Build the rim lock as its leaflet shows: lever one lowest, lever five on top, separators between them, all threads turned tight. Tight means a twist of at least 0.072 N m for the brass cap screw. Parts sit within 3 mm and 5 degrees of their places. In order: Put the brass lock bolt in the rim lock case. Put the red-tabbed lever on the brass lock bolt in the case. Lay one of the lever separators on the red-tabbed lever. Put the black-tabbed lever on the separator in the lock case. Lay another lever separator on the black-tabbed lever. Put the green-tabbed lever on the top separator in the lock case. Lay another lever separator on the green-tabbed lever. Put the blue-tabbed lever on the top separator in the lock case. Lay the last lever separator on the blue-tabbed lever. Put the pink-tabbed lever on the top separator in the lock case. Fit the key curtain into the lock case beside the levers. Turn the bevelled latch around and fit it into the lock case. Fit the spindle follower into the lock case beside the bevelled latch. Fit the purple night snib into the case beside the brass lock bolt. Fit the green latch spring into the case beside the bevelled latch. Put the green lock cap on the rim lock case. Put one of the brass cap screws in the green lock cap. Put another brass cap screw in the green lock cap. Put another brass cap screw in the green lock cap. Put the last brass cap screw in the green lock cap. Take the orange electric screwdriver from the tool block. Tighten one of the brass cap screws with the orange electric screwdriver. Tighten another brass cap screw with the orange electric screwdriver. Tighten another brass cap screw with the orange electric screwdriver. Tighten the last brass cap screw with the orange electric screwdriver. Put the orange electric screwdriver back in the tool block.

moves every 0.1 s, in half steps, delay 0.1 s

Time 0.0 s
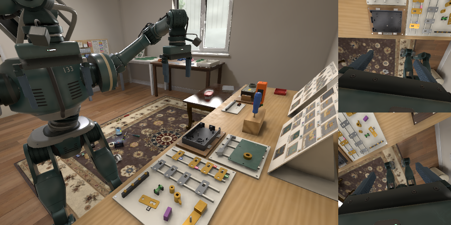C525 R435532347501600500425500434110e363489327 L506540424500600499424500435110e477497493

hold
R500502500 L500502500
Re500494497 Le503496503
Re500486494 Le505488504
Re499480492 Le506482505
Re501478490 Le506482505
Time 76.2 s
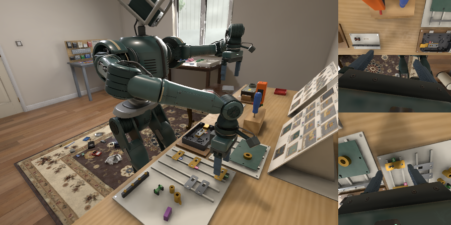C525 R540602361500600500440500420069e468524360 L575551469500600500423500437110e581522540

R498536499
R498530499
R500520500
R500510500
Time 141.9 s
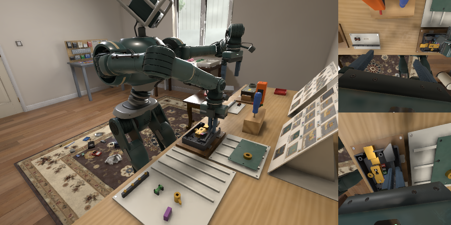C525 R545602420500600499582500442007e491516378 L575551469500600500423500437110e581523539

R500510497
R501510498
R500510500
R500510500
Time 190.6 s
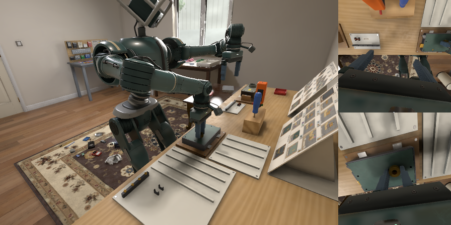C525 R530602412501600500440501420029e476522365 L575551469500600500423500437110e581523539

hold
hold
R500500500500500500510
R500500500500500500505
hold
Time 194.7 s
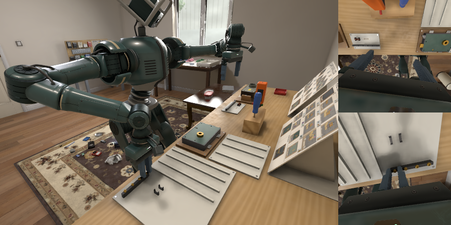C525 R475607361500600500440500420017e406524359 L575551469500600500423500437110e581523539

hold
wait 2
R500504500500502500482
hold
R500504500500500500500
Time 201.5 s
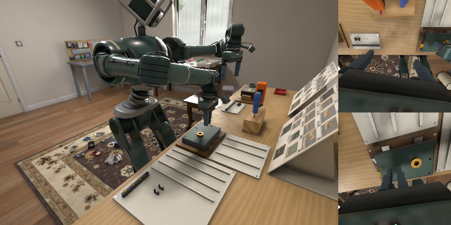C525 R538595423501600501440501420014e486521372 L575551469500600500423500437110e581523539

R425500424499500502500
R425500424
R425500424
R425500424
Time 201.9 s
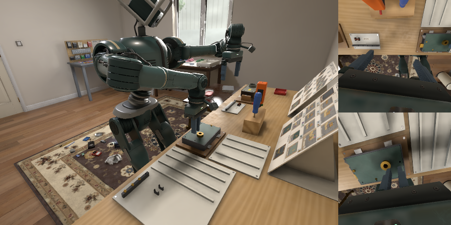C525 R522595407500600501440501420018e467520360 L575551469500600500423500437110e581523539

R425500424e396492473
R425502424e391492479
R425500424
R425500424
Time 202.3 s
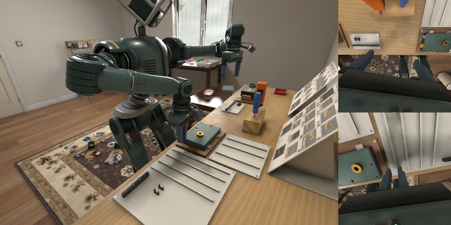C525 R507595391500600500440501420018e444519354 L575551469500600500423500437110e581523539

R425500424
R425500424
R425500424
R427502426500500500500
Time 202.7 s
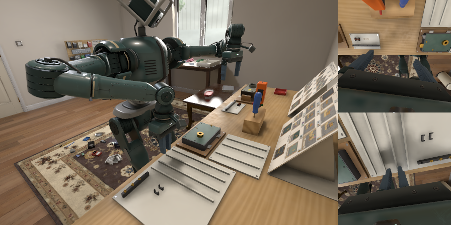C525 R491595375500600500440500420018e421520355 L575551469500600500423500437110e581523539

R428504427
R439512439
R454522452
R469524468
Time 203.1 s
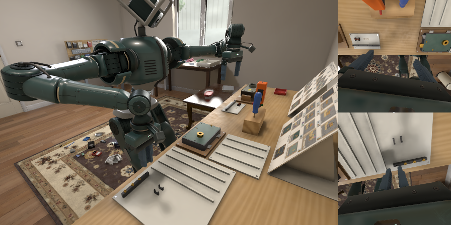C525 R476596360500600501440501420018e403523360 L575551469500600500423500437110e581523539

R482520481
R491512489
R497506495
R498504499
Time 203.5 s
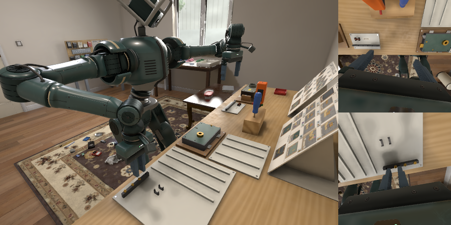C525 R471600355500600500440500420018e399524362 L575551469500600500423500437110e581523539

hold
R500500500
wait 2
R500512500
R498522499
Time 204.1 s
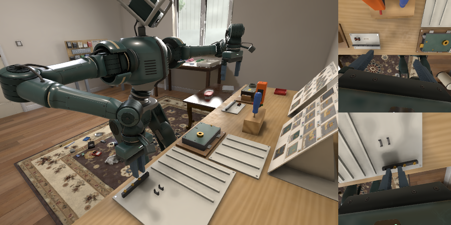C525 R471600355500600500440500420018e399524362 L575551469500600500423500437110e581523539

R497528500
R500524500
R500518500
R500510500
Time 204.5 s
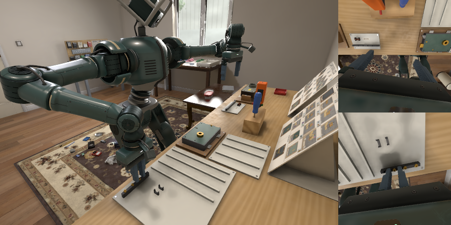C525 R471605355500600500440500420018e400525361 L575551469500600500423500437110e581523539

hold
hold
R500500500
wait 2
R500502500
R500504500500500500482
hold
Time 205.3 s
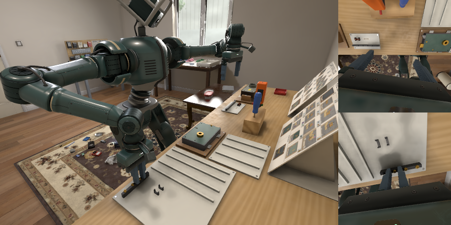C525 R471607355500600500440500420018e401525361 L575551469500600500423500437110e581523539

hold
hold
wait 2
R500492500
R500484500
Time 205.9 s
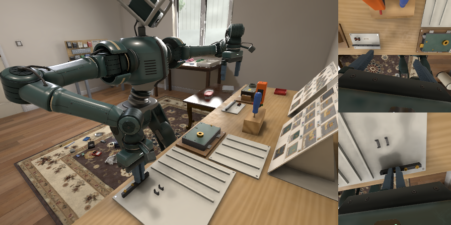C525 R471607355500600500440500420008e401525361 L575551469500600500423500437110e581523539

R500474500
R503464505
R519448524
R537438546
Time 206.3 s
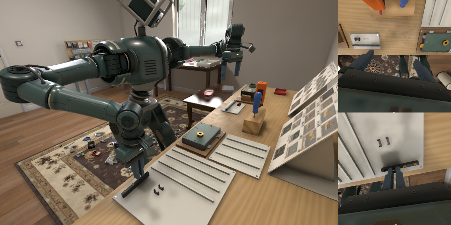C525 R471602355500600500440500420008e399525362 L575551469500600500423500437110e581523539

R551456569
R561482579
R564498585e586490471
R565500586e595484474
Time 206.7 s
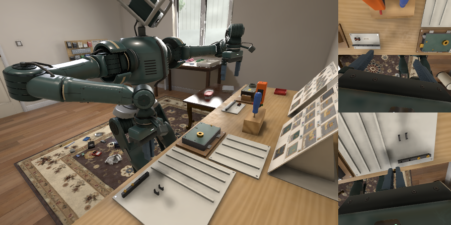C525 R481593368500600500439500420008e408523358 L575551469500600500423500437110e581523539

R565500586
R567500585
R567500585
R565500583
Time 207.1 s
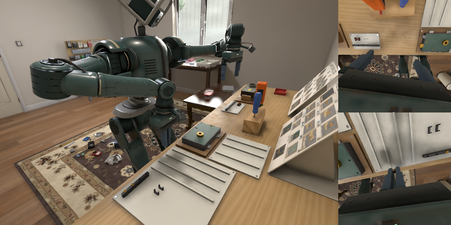C525 R495593386500600500439500420008e429521353 L575551469500600500423500437110e581523539

R565500583
R565500586e618496523
R565500586500500500500
R567500585
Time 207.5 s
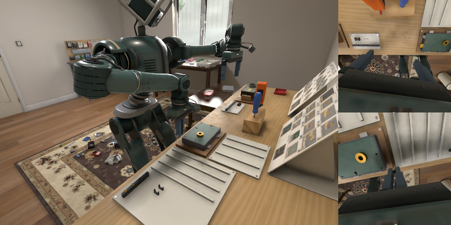C525 R509593404500600500440500420008e454521356 L575551469500600500423500437110e581523539

R567500585
R565500583
R564500585
R562502584
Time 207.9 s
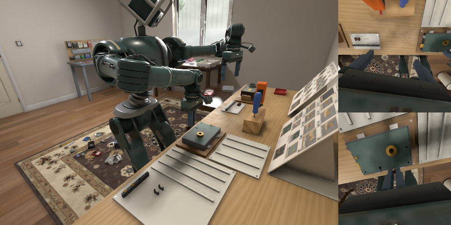C525 R523593422499600500439500420008e477522365 L575551469500600500423500437110e581523539

R555508571
R545512555
R531516538
R520514523
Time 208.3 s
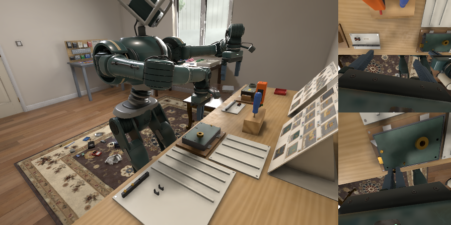C525 R535594437499600500439500420008e492525378 L575551469500600500423500437110e581523539

R509510511
R503506505
R502502501
hold
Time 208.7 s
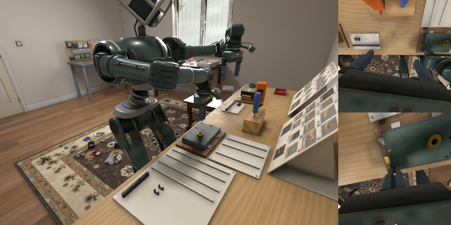C525 R537597441500600500439500420008e494526381 L575551469500600500423500437110e581523539

hold
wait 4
R500502500
R499506502
R497510503
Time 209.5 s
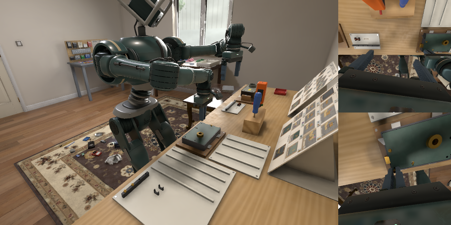C525 R537597441500600500439500420008e494526381 L575551469500600500423500437110e581523539

R499510502
R500510500
R500510500
R502510501
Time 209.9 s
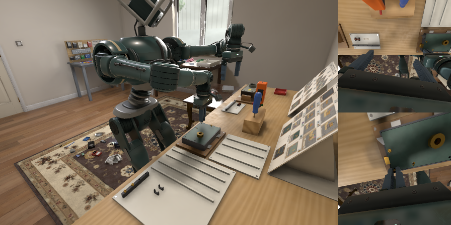C525 R537599441500600501439500420008e494527381 L575551469500600500423500437110e581523539

R502508501
R500508500
R500510500
R500508500
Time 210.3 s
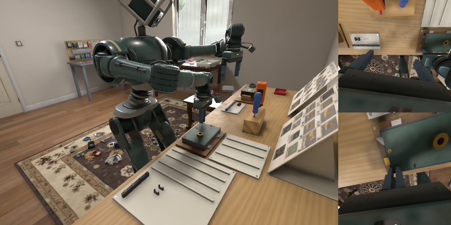C525 R537601441500600500440500420008e495528381 L575551469500600500423500437110e581523539

R500504500
hold
hold
R500498500500500500510
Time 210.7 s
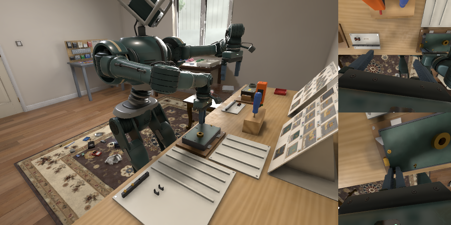C525 R537602441500600500440500420008e495529381 L575551469500600500423500437110e581523539

R500498500500500500506
hold
R500500500
R500494500
R500480500e498482496
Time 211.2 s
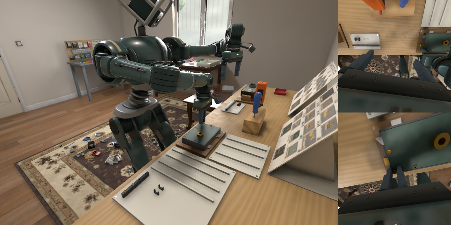C525 R537601441500600500440500420014e495529381 L575551469500600500423500437110e581523539

R485470481e483472477
R459470446
R439478421
R432490411
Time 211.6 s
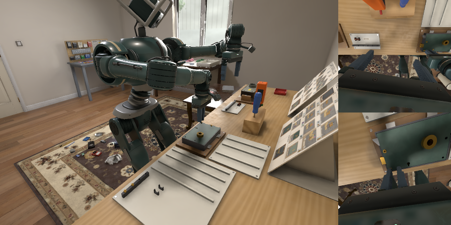C525 R533596436500600500440500420014e491525376 L575552469500600500423500437110e581524539

R430498410500500500504
R430502410
R430502410
R430502410
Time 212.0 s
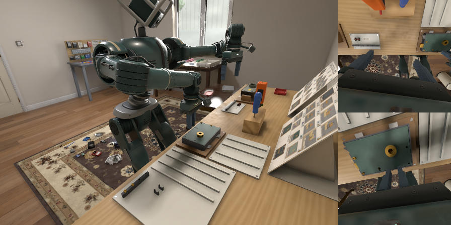C525 R519595417501600501440501420018e471523362 L575551469500600500423500437110e581524539

R432500411e387490465
R432500411e382492474
R432500411e383496485
R430502410e381498494
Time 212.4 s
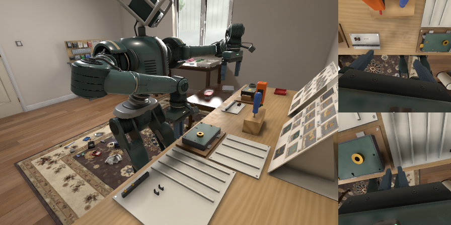C525 R504595398501600501440501420018e446521354 L575551469500600500423500437110e581523539

R433500410
R432500411
R432500411
R433500410
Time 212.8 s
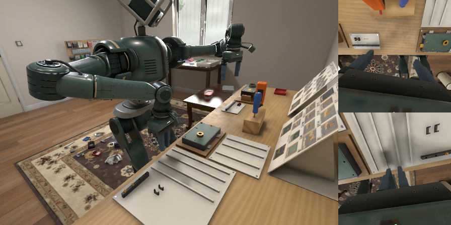C525 R490595379500600500440501420018e421522354 L575551469500600500423500437110e581523539

R433500410
R432500411
R438508419500500500500
R450520435
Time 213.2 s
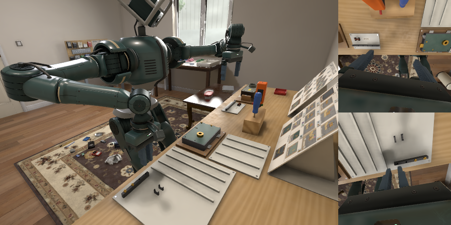C525 R475595360500600500440500420018e402523361 L575551469500600500423500437110e581523539

R467524455
R480522472
R488516484
R494510492
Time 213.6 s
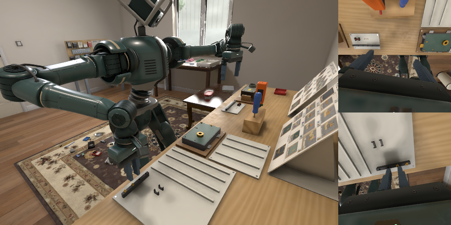C525 R467599350500600501440501420018e396524364 L575551469500600500423500437110e581523539

hold
hold
R500500500
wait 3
R500512500
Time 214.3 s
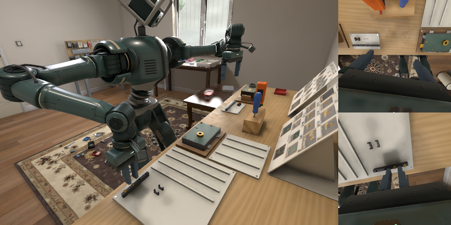C525 R466601349500600500440500420018e396525364 L575551469500600500423500437110e581523539

R500522500
R500526500
R500522500
R500516500
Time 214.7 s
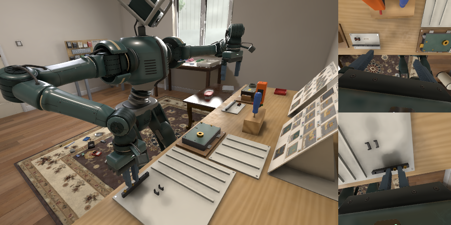C525 R466604349500600500440500420018e397525363 L575551469500600500423500437110e581523539

R500510500
hold
R500502500
hold
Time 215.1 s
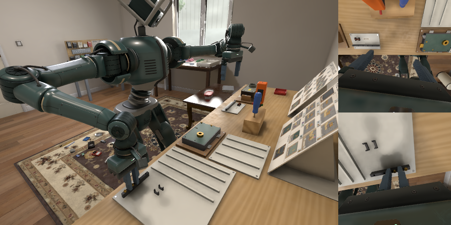C525 R466607349500600500440500420018e397525363 L575551469500600500423500437110e581523539

hold
hold
R500502500
R500504500500500500482
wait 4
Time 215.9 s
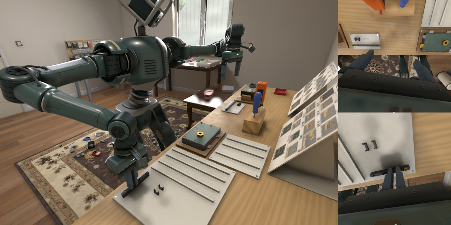C525 R466607349500600500440500420008e397525363 L575551469500600500423500437110e581523539

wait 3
R500492500
R500484500
R500472500
R503464503
R520448517
